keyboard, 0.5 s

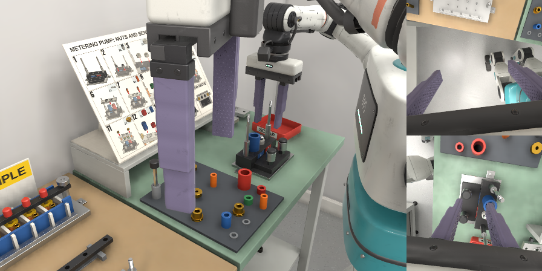R 170 397 835, -1 100 0, -80 -1 60, 46. L 3 183 303, 0 100 0, 31 0 95, 128. Base. Camera 549, 0 47 88, 100 0 0

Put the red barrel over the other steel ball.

R> a35 f37 s81
